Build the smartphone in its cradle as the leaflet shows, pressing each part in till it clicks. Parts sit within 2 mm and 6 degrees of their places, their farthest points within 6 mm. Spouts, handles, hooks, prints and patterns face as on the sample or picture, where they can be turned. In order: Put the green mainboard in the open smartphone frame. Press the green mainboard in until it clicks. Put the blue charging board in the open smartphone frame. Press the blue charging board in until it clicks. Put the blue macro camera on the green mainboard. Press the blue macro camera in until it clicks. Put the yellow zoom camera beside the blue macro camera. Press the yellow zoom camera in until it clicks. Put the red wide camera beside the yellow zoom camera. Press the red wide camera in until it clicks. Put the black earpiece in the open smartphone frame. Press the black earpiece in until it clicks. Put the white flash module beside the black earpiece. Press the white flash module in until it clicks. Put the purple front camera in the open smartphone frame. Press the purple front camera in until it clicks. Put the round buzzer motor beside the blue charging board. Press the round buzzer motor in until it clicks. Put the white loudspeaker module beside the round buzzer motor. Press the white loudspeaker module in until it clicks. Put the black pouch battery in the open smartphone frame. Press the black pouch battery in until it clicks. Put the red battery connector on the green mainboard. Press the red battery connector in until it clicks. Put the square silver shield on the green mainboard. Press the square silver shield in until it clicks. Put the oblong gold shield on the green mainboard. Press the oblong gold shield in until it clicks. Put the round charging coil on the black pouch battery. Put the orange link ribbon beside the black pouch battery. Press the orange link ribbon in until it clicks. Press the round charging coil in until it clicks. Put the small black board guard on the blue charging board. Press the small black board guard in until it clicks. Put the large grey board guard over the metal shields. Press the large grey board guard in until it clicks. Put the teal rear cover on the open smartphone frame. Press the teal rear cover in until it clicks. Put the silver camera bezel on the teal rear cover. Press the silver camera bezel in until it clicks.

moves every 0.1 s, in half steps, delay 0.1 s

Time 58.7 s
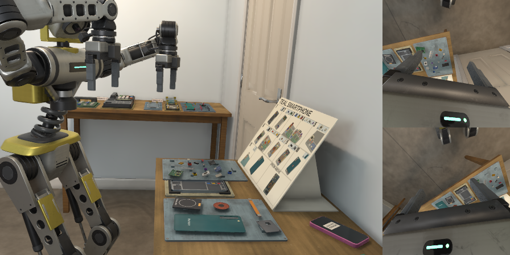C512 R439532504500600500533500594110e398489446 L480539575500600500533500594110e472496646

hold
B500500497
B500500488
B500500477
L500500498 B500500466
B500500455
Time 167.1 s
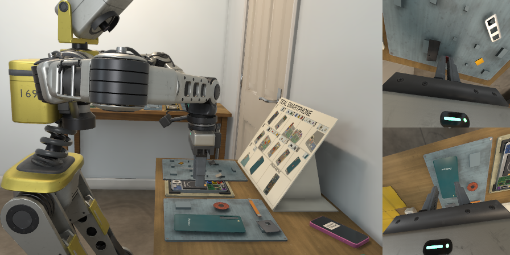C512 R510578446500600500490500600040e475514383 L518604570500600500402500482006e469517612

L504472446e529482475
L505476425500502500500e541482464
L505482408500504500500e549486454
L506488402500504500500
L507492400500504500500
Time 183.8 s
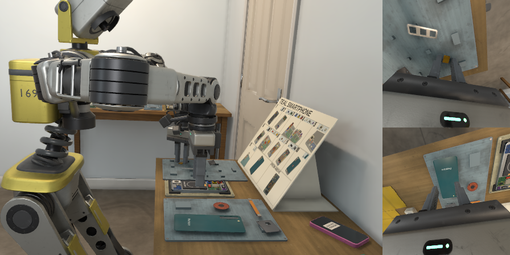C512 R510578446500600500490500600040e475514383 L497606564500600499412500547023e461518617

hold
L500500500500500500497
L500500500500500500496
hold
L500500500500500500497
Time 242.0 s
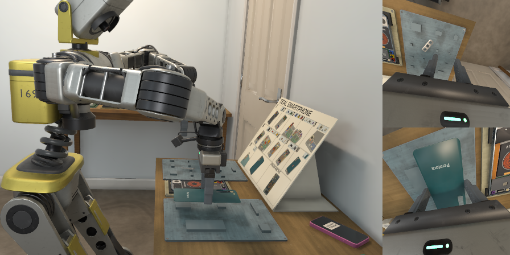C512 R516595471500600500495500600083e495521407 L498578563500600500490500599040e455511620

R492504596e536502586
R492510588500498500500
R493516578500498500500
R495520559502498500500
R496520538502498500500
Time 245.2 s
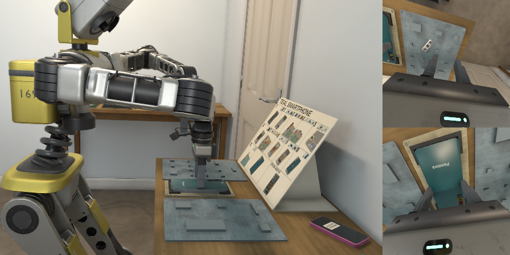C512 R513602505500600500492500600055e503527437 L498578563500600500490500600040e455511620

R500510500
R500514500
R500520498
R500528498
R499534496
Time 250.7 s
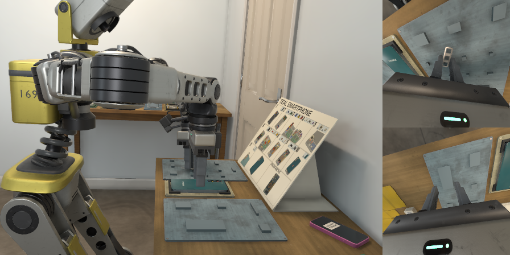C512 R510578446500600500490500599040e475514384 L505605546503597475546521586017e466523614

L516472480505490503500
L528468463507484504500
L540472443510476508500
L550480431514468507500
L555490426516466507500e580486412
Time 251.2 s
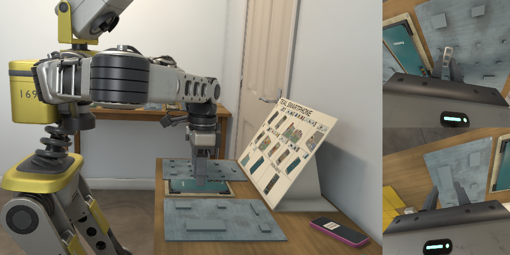C512 R510578446500600500490500599040e475514384 L512598536502598482531517594017e475520607

L555498426514466507500e573490401
L550506431514466505500
L542512441515466503500
L533514455511472502500
L522518470509480502500
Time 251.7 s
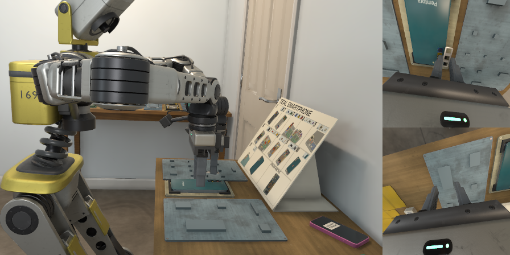C512 R510578446500600500490500599040e475514384 L525598517501600497499503600017e493519581

L511516485504488501500
L505512495502494500500
L502508500
hold
hold
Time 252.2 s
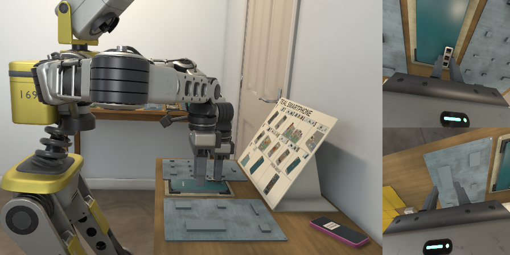C512 R510578446500600500490500599040e475514384 L528602514500600500490500600017e496521574

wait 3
L498502499
L498504499500502498500
L500506500
L500504502500500500500
L500500500
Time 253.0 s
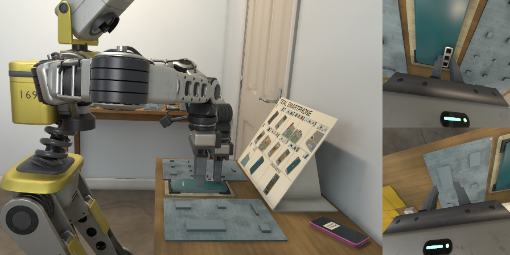C512 R510578446500600500490500599040e475514384 L527603514501600500491500600017e496521574

hold
hold
L500500500500500500510
L500500500500500500504
hold
hold
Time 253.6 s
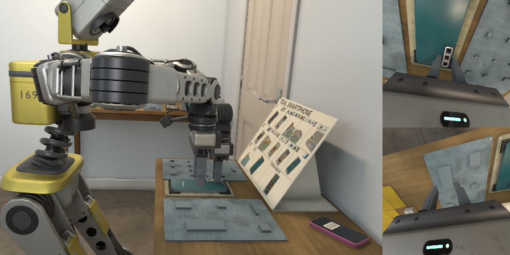C512 R510578446500600500490500599040e475514384 L527603514501600500491500600021e496521574

hold
L500494500
L500488500
L494490499500500502500
L489496498500500502479
L492502500
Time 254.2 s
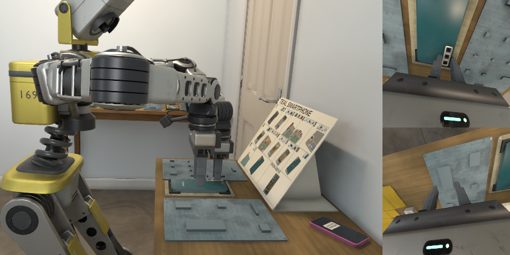C512 R510578446500600500490500599040e475514384 L527601514500600500491500600021e495520574

L498504500
L500508500
L500512500
L498520500
L499524502
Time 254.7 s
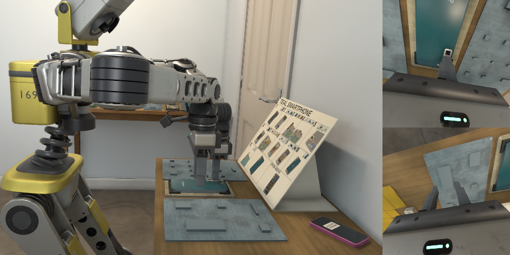C512 R510578446500600500490500599040e475514384 L526602514500600500491500600000e495521574

L499534502
L499542504
L499542504
hold
hold
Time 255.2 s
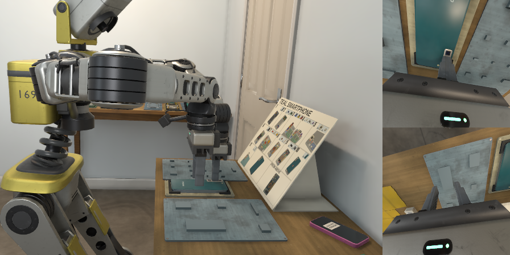C512 R509578446501600500490500599040e475514384 L526603514501600499491501600000e495522574

hold
R504500501500500502540 L500520502
R504500501500500502540 L499498502500500500500
R504500499500500500540 L494482510
R500498500500500500530 L488468521500500498540
L480464536500500500540
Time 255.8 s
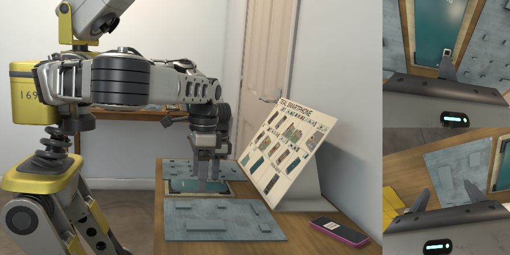C512 R510578446500600500490500599110e475514383 L525600516500600500491501600000e494519578

L473464550500500500540
L462462566500498500540
L455460578500498500540e452464577
L452462583500500502530
L450464584
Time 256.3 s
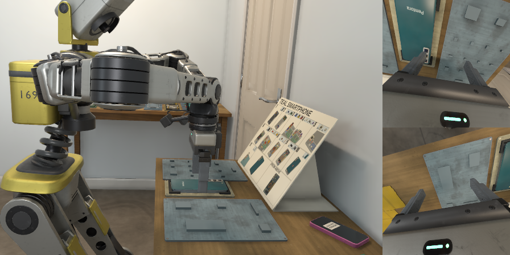C512 R510578446500600500490500599110e475514384 L517591530501600499490501600093e486513592

L450466586
L452468585
L455472578
L460476567502498501500
L469482552
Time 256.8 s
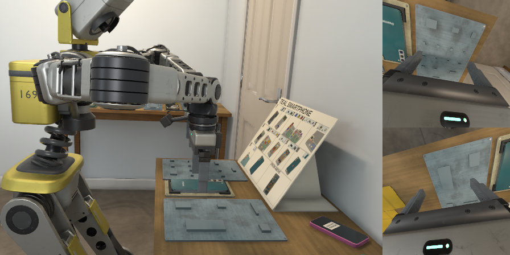C512 R510578446500600500490500599110e475514384 L503581555501600499490501600110e462510616

L478486540
L486492526
L493496514
L497498507
hold
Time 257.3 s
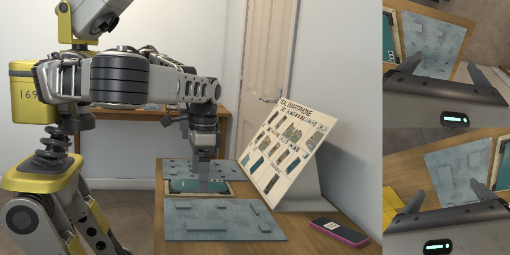C512 R510578446500600500490500599110e475514384 L498578563500600500490500599110e455511620

hold
hold
hold
hold
hold
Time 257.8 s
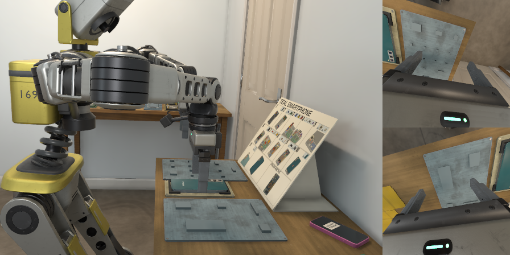C512 R510578446500600500490500599110e475514384 L498578563500600500490500599110e455511620

hold
hold
hold
hold
hold
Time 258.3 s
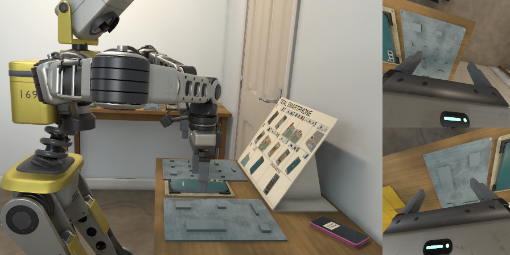C512 R510578446500600500490500599110e475514384 L498578563500600500490500599110e455511620

done
